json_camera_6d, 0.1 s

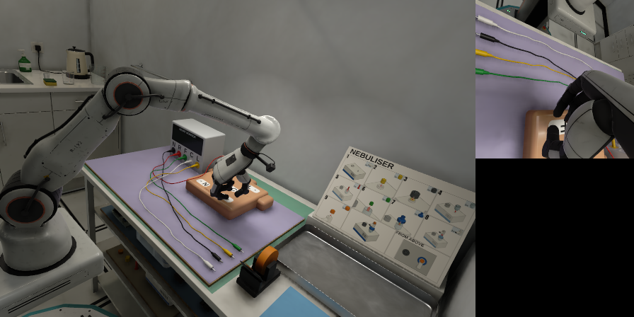R -21 141 1006, 7 74 67, -98 19 -10, 7, tips 24 46 155, 25 88 157, 9 61 105, -14 57 94, -30 55 84. Base. Camera 1424, 16 -90 -39
{"arm": {"position": [-0.021, 0.141, 1.006], "rotation": [0.198, 0.644, -0.739, -0.977, 0.186, -0.100], "gripper": 0.007, "thumb": [0.024, 0.046, 0.155], "index": [0.025, 0.088, 0.157], "middle": [0.009, 0.061, 0.105], "ring": [-0.014, 0.057, 0.094], "little": [-0.030, 0.055, 0.084]}, "base": [0.000, 0.000, 0.000]}

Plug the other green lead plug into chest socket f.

{"arm": {"position": [-0.017, 0.161, 0.984], "rotation": [0.306, 0.544, -0.782, -0.951, 0.204, -0.231], "gripper": 0.007, "thumb": [0.024, 0.047, 0.155], "index": [0.025, 0.087, 0.157], "middle": [0.009, 0.061, 0.106], "ring": [-0.014, 0.057, 0.093], "little": [-0.030, 0.055, 0.084]}, "base": [0.000, 0.000, 0.000]}
